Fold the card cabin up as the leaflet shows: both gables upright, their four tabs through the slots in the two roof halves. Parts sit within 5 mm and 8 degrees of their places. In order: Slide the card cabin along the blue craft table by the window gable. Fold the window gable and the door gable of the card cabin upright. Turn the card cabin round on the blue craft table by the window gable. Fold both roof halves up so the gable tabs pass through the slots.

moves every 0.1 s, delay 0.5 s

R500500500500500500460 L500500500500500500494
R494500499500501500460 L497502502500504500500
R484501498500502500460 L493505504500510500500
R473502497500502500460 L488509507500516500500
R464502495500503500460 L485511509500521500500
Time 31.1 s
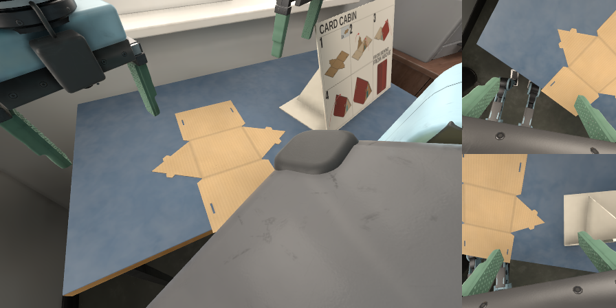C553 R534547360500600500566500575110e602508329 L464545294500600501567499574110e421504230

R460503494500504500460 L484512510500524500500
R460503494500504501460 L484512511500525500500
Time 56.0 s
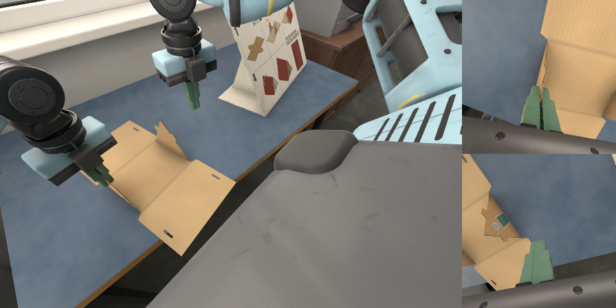C553 R481574344500600500577500563000e558512346 L437588301500600500552500585001e409533228

L513500499500482500500
R500501500 L513501499500482500500
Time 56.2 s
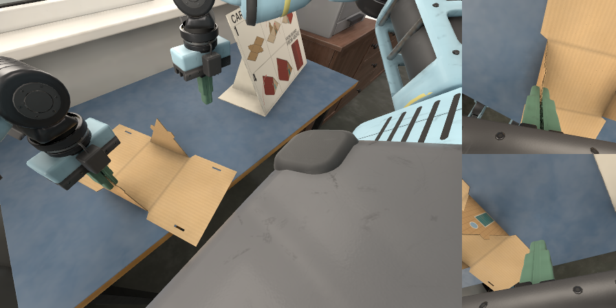C553 R488574350500600500577500563000e565514346 L440588299500600500540500592001e409533228

L514500500500482500500
L513500501500482500500
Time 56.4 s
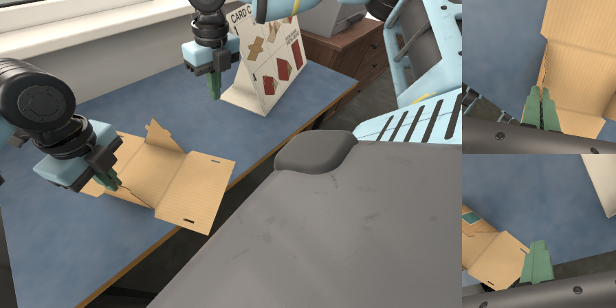C553 R492574353500600500578500563000e569515346 L443588298500600500527500596001e409532228

L513500502500482501500
L513500503500482501500
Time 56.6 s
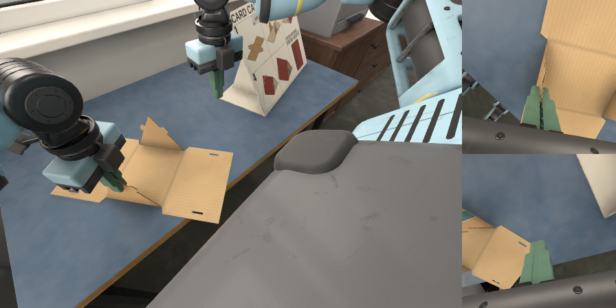C553 R493574353499600500578501563000e570515346 L445588298500600500513500599001e409531229

L512500504500482500500e507496506
L512500505500481500500e509496508
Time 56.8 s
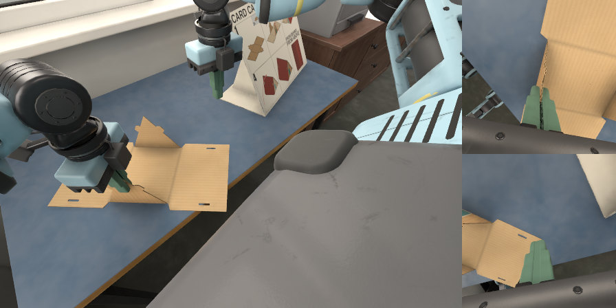C553 R493574353500600500578500563000e570515346 L449588298501600500495500600001e411531230

L512500506500482500500e509498508
L512500507500483500500e510499509
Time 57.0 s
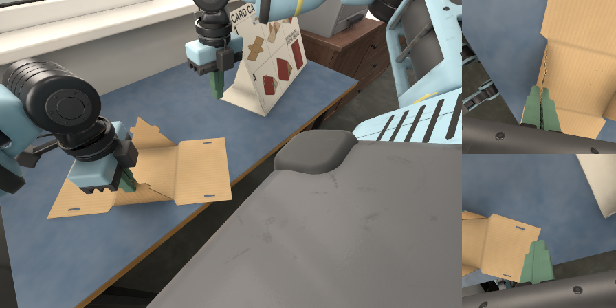C553 R493574353500600500578500563000e570515346 L451588298501600500485500599001e411531231

L509500506500485500500e508497506
Re499499500 L507500505500488500500e508499504
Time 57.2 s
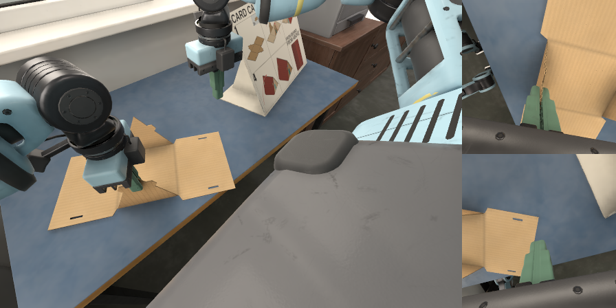C553 R493574353500600500578500563000e570515346 L455588299500600500468500595001e414530233

hold
L501501501500498500500
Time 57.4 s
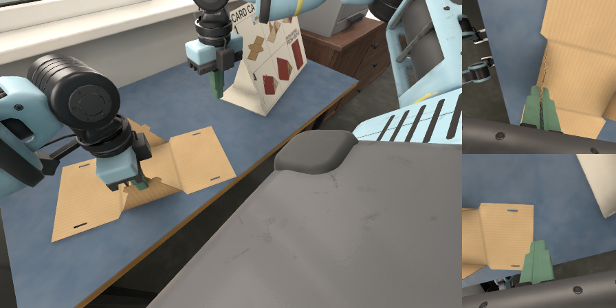C553 R493574353500600500578500563000e570515346 L457588299500600500458500591001e415529234

hold
hold
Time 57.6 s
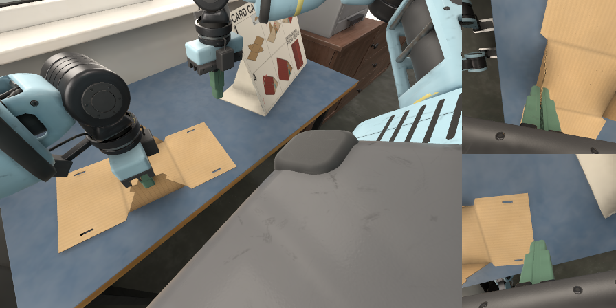C553 R493573353500600500578500563000e570515346 L460587301500600500446500584001e417529236

L500500499500501500529
hold
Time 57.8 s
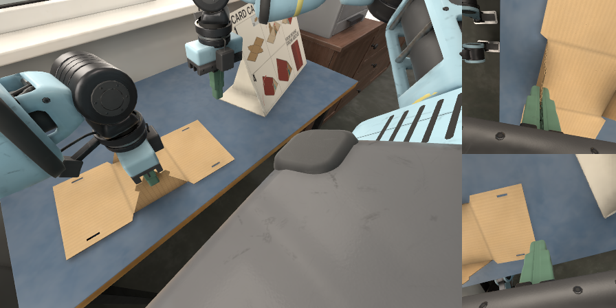C552 R493574353500600500578500563000e570515346 L461588302501600500438500579001e419529237

L500500500
hold
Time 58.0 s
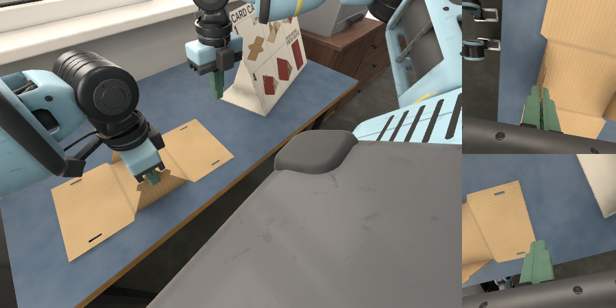C553 R493574353500600500578500563000e570515346 L462588302501600500437501577001e419529237

L500498500
R500502500 L500488500
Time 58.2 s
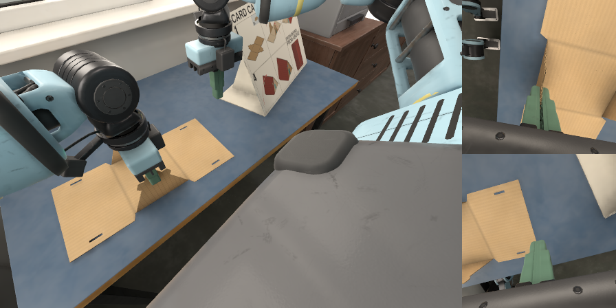C553 R493574353500600500578500563000e570515346 L462588302501600500437500577001e419529238

R500505500 L500476500
R500508500 L500466501
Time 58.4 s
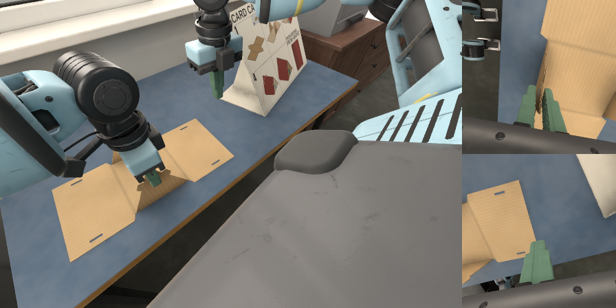C553 R493574353500600500578500563000e570515346 L462588302501600500437500578025e419529237

R499510500 L498464500500501501470
R499510500 L489478496500508500500
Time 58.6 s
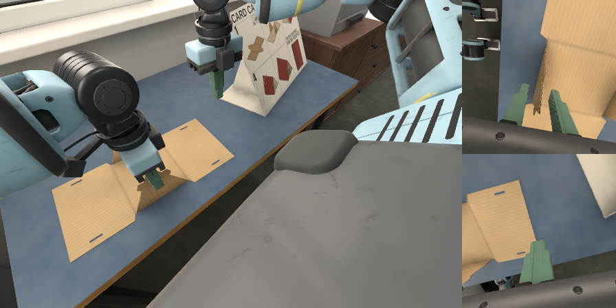C553 R493574353500600500578500563000e570515346 L462588302501600500437500578030e419529238

R500510500 L478494493500517500500
R500511500 L470502490500522500500e481502483
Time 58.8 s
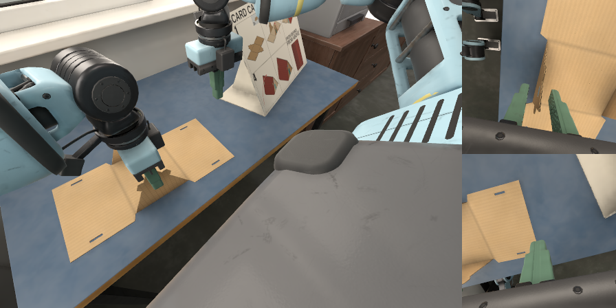C553 R493574353500600500578500563000e570515346 L462586302501600500437500578030e419528237

R499511500 L468502489500525500500e482502484
R500510500 L468502489499526500500e482506483
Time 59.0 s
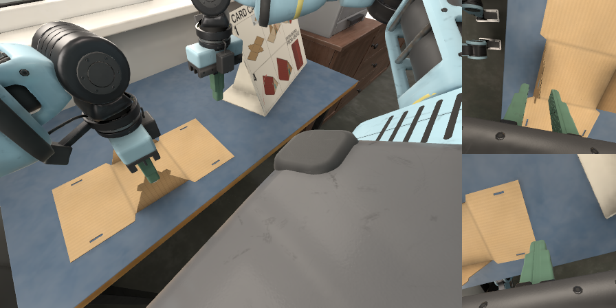C553 R493576353500600500578500563000e570516346 L462578302501600500437500578030e419524237

R500510500 L468503489499526500500e483507483
R500510500 L467502489500525500500e483504481
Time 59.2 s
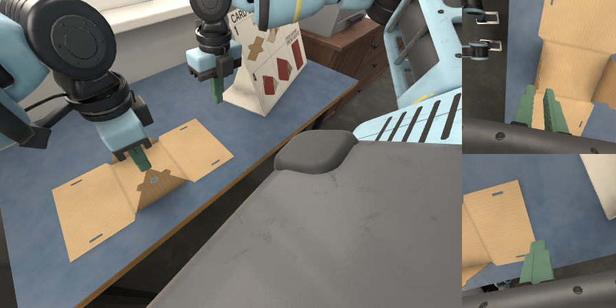C553 R493578353500600500578500563000e569516346 L460572302500600500441500581007e418522236

R499510500 L467502489500525499500
R499509500 L467502489500526499500
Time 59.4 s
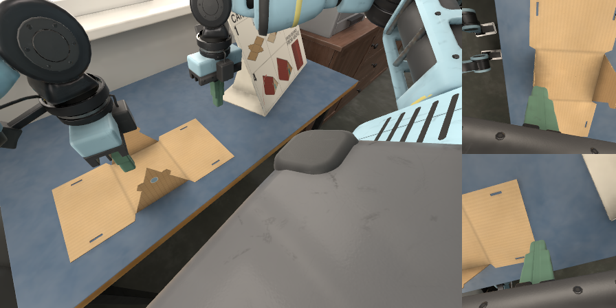C553 R493581353500600500578500563000e569517346 L451573299500600501460500592000e412523230

R500511500 L467503489500526500500
R500510500 L468502489500526500500
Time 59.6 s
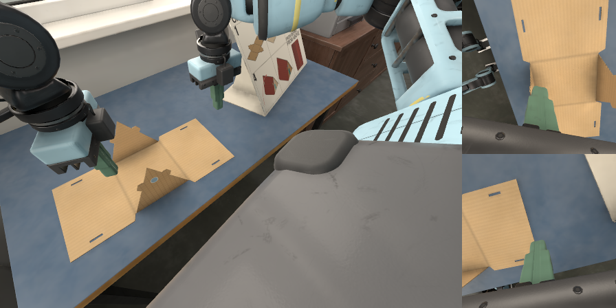C553 R493583353500600500578500563000e569518347 L444573296500600500479500598000e409524226

R500510500 L468503489499526500500
R500510500 L467503489500525500500
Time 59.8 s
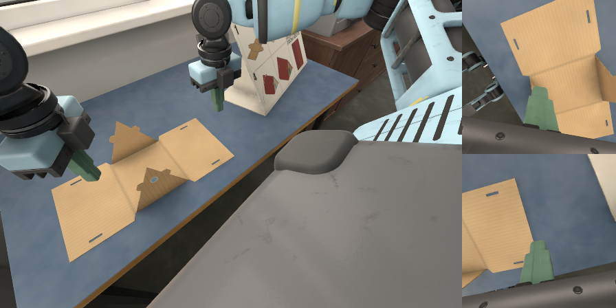C553 R493585353500600500578500563000e569519347 L437574294500600500499500600000e405525222

R500510500 L467505490500525500500e491503484
R500510500 L468513490500525500500e492504486
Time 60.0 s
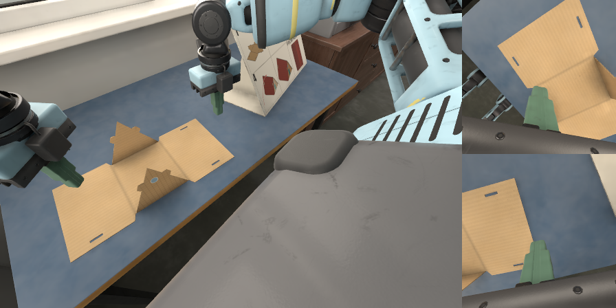C553 R493587353500600500578500563000e568519347 L431574292501600500514500599000e403527220

R499510500 L471522490500524500500e492510486
R499510500 L480534492500516500500
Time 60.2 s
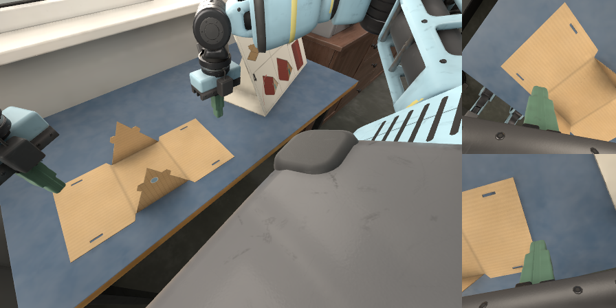C553 R493590353500600500578500563000e568520347 L424575290501600500533499594000e400528216

R500509500 L490541496500508500500
R500508500 L497537499
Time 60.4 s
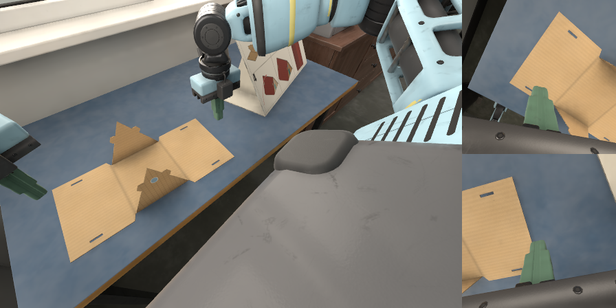C553 R493592353500600500578500563000e568521348 L415576287501600500555499584000e397530211

R500506500 L499526500
R500503500 L500514500
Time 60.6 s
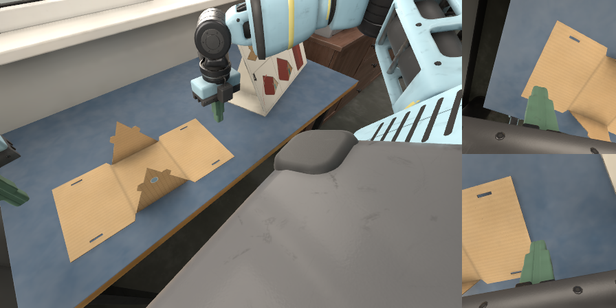C553 R493594353500600500578500563000e567521348 L408579284501600500569500572000e395531207

hold
hold
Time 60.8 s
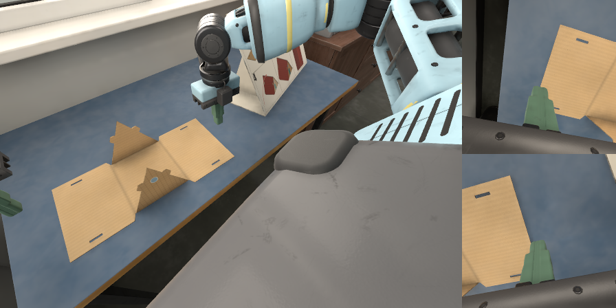C553 R492596353500600500578500563000e567522348 L405585283501600500576499566000e395534206

R497511504500499500500e495507502 L499512501500501501500
R495522507 L497522503
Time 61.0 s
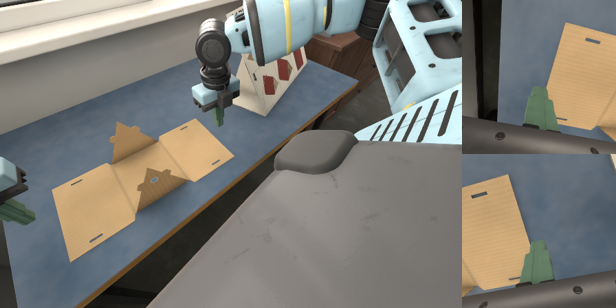C553 R492598353500600500578500563000e567522348 L404593283501600500577500563000e394538206

R496522505500500499500 L498522502
R498515502 L500515501
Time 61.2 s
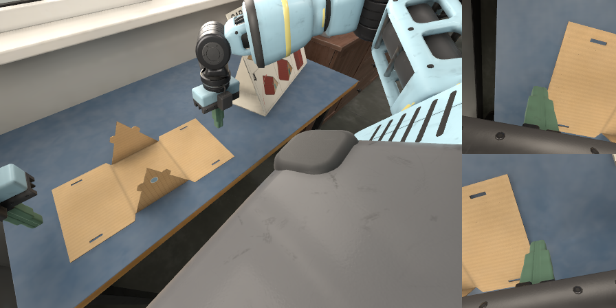C553 R492599353500600500578500563000e567523348 L404597283501600500577500563000e394540206

R499508498 L502509501
R498504497 L503504503
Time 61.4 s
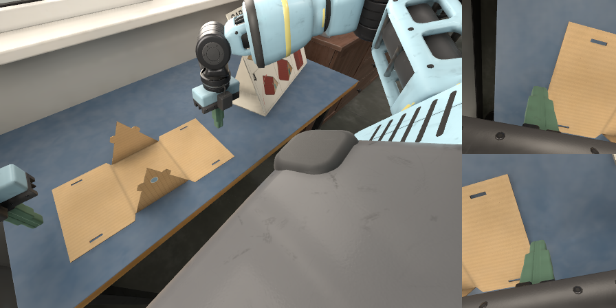C553 R492599353500600500578500563000e566523348 L404597283501600500577500563000e394540206

R497502498 L504502503
R496501498 L505502504
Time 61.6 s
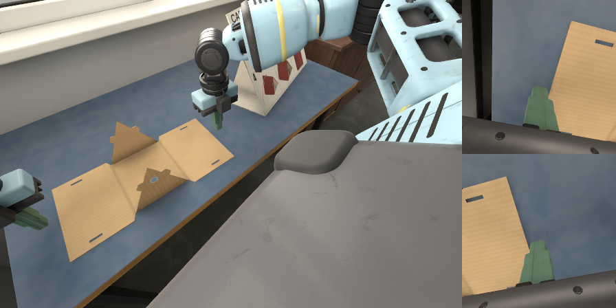C553 R491605355500600500577500563000e563525349 L403603283500600500578500563000e395544207

R494501496 L506502505
R494501495 L507501505
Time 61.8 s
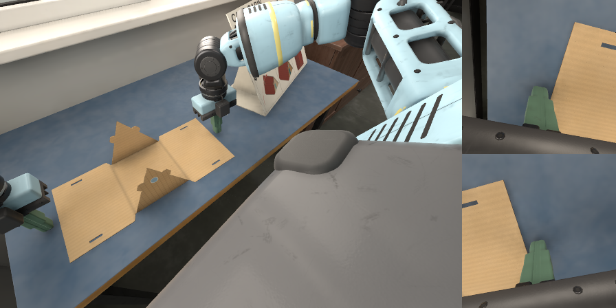C553 R491607355501600500577499563000e563526349 L403605283500600500578500563000e395545207

R496500497 L505501504
R497499498 L503500503
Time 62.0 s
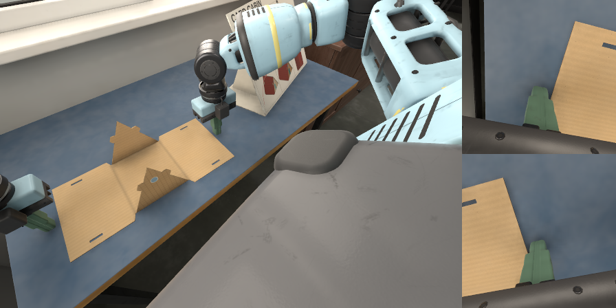C552 R490608355501600500578499563000e562526350 L403606284499600500578501563000e395545208

R497494498 L503495503e500494500
R497488498 L504488503
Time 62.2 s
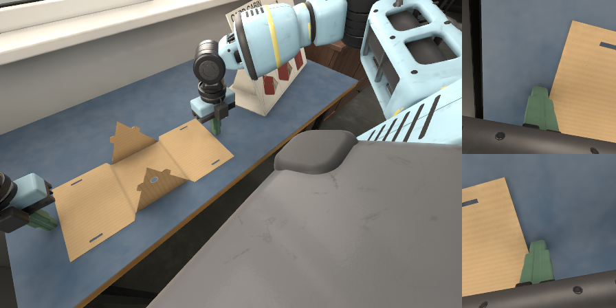C553 R490607354501600500578499563000e561526349 L404606285499600500578501563000e396545209

R496480497 L505480504
R495475495 L507475505
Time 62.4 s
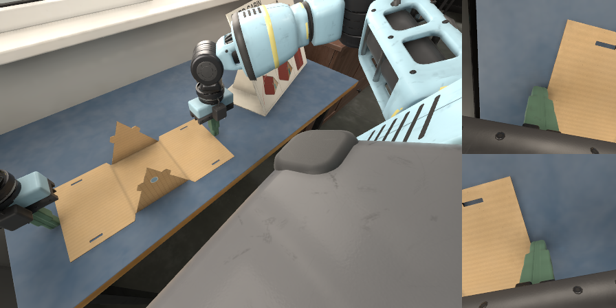C552 R489607353501600500578499563000e560526349 L405606285499600500578501563000e396545209

R493473494 L508474506
R493477494 L508478506
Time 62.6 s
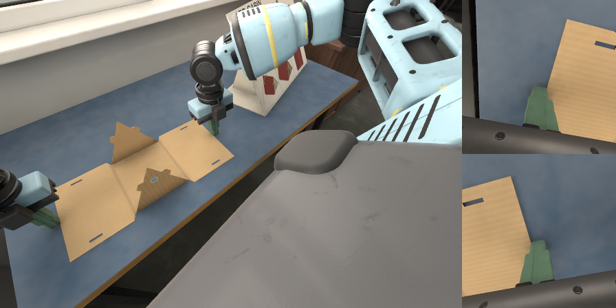C553 R489607353501600501578499563000e560525349 L405606285499600499578501563000e396544209

R497494497 L504494503
R501512501 L500511499
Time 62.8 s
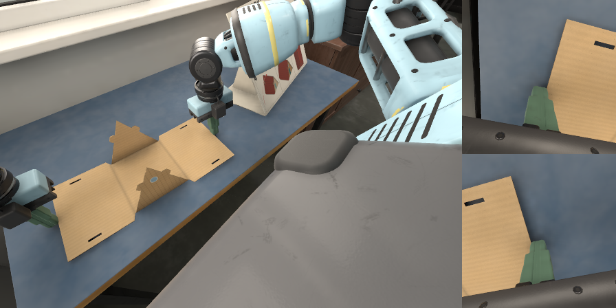C553 R489604353501600501578498563000e561523349 L405602285499600499578502563000e396542209

R503521503 L498521498
R502521502e502513503 L498521499
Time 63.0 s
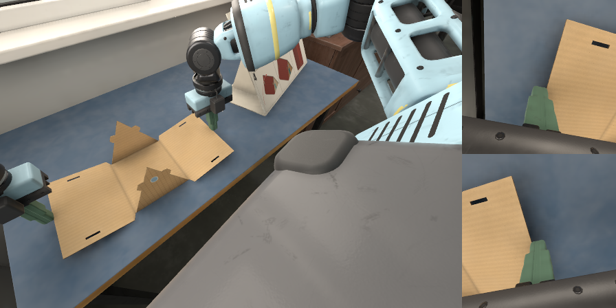C553 R488600353501600501578499563000e561522349 L406598286499600499578501563000e396541210

R503514502e504510502 L498514498
R504508503 L497507497
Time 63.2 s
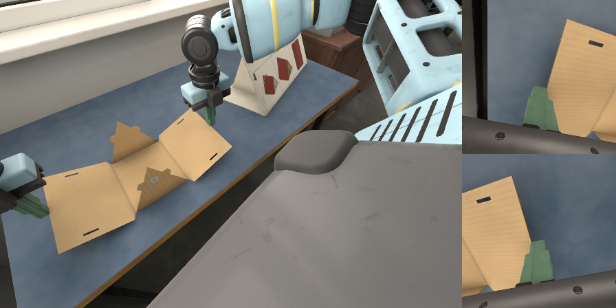C553 R487594352501600501577499563000e561520348 L407593287499600499578501563000e397539211

R503508503 L497509496
R501511502 L498511498
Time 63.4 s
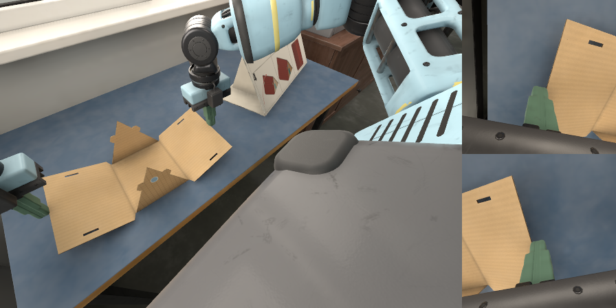C553 R487597352501600501577499563000e561521348 L407595286499600499578501563000e396540210

R499507499 L501507501
R496498497 L504498504
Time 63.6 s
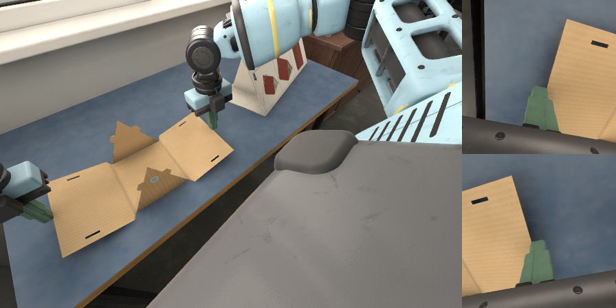C553 R488602353501600501577499563000e561524349 L406600286499600499578501563000e396542210

R495488496 L505488505e502491505
R495481495 L505481505501500500500
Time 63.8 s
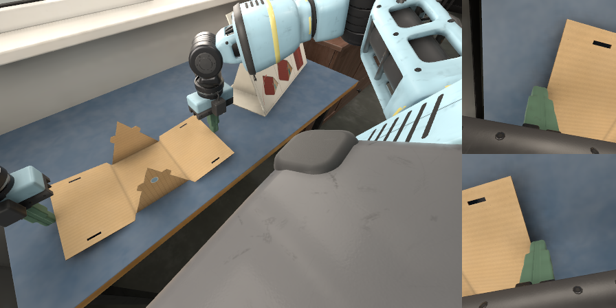C553 R489604353501600500577499563000e562525349 L405602285500600500578501563000e396543209

R493478494499500502500 L507477506502500498500
R491477493497500504500 L509477507503500496500
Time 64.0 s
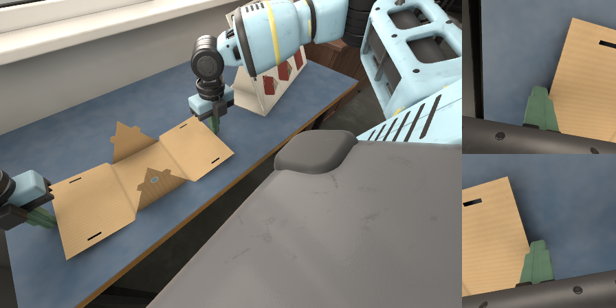C553 R489606354501600500577499563000e562526349 L405605285500600500578500563000e395545208

R490477491495499506500 L512477509505500495500
R488477490494499507500 L514478511506500493500
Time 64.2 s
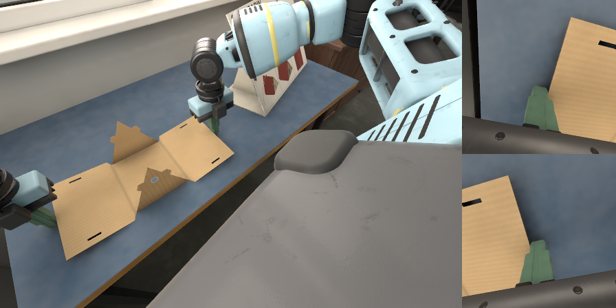C553 R489606353501600500578499563000e561525349 L405604285500600500578500563000e396545209

R485478488493500508500 L517479513507500492500
R482480486493500509500 L519480515507500491500
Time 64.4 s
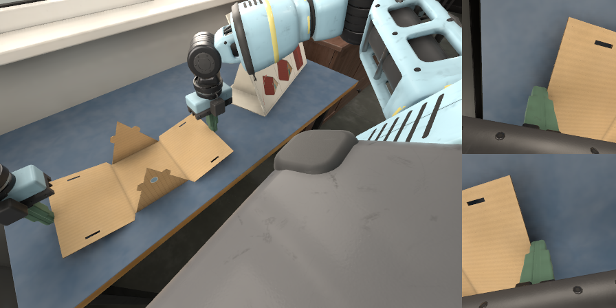C553 R488602353501600500578499563000e561524349 L406601286499600500578501563000e396542210

R480483484492500511500 L521483517508500489500e501499503
R479486483491500511500 L523487518509500488500
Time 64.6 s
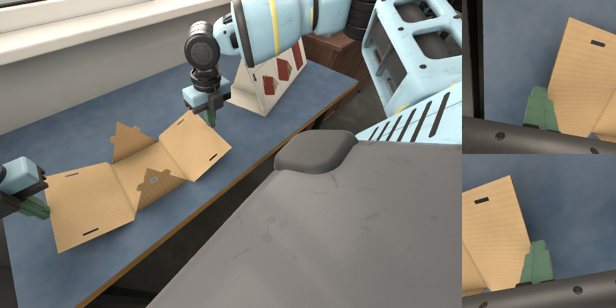C553 R486596351497600498577503563000e562521348 L408594288503600503578496563000e396540209

R478488482490500512500 L522489518510500488500
R477491481490500513500 L523492519510500488500
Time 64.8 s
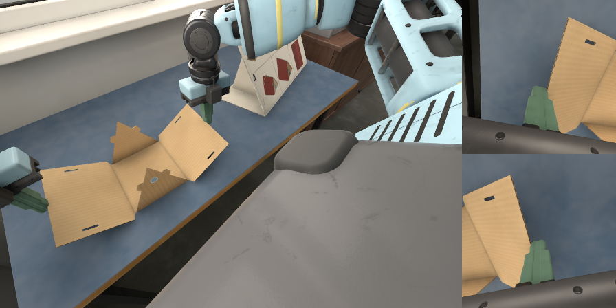C552 R483590349492599493577510563000e563521348 L410589290508599507577490563000e396539209

R477498482490500513500 L523498519510500488500
R477504482490500512500e499514503 L523503519510500488500
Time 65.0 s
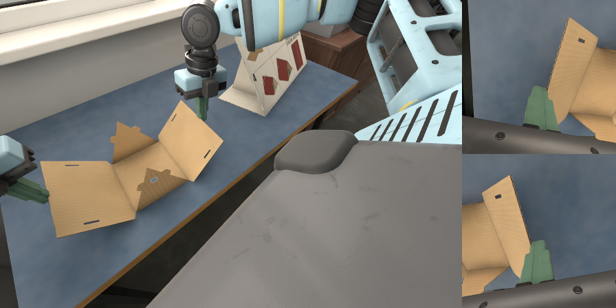C552 R481587347487599490576516563000e563520348 L413585292512599511576484562000e396539210

R479508483492500510500e496514503 L522508517509500489500
R480510484494500508500e491513503 L520511516507500492500
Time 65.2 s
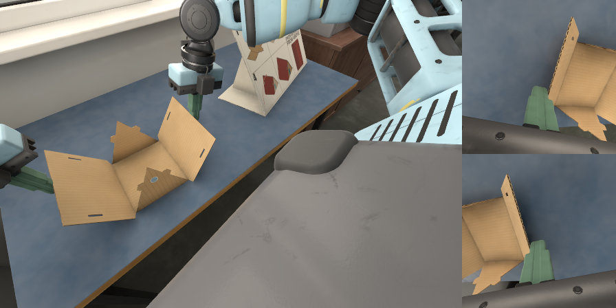C553 R475583342477596481574530561000e564521348 L419581297523595519574470560000e396540210

R482510486496500505500 L518511514
R485510488 L516510512501500499500
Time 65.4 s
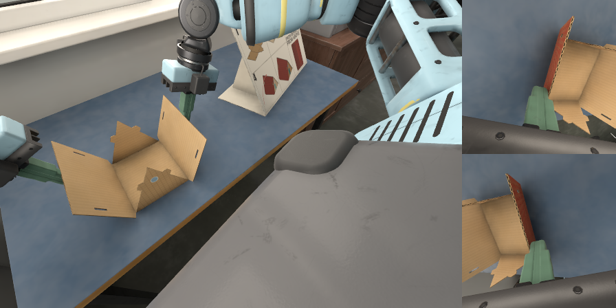C553 R471581339470592476571538558000e564522348 L423580300530592524572462558000e396541211

R489509491500500500500 L512509509
R492507494 L508508506
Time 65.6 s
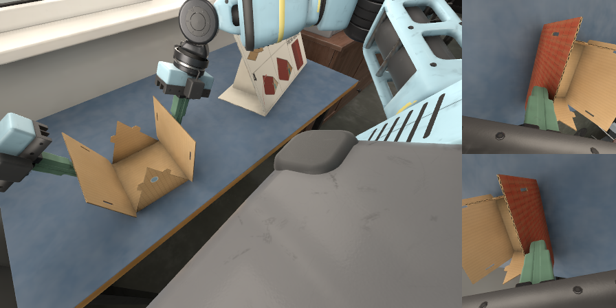C553 R465582334460586468567551554000e563526349 L429581305540586532567449554000e397547211

R495505496 L505506505
R496503497 L505504504
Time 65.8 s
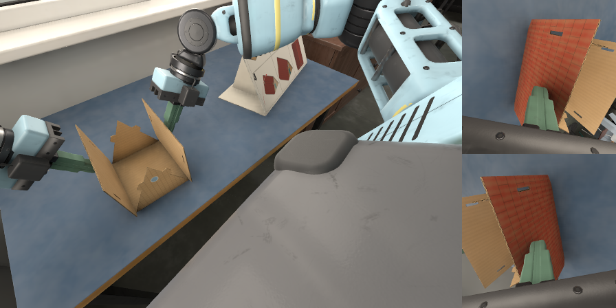C553 R462584331457583465564555553000e562527350 L432582307543583536564444552000e398549212

R497503497 L504503504
R497502497 L503502503
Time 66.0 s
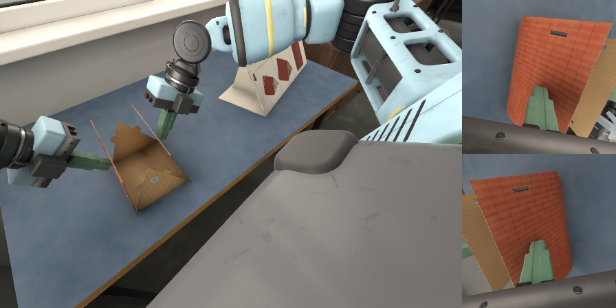C553 R458587328456582464563557552000e557528350 L437585311544582536564443551000e400551215

R498501498 L502501502
hold
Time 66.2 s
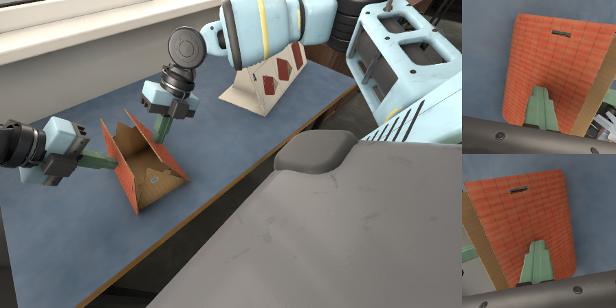C553 R456588327456582464563557552000e557528350 L438586312544582536564443552000e400552216

hold
hold
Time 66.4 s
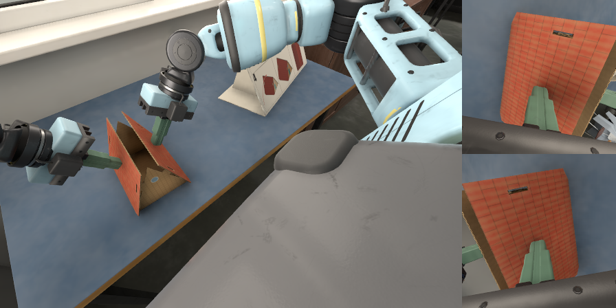C553 R456589326456582464563557552000e555528350 L439587313544582536564443552000e401552217

L501501501
L503502502
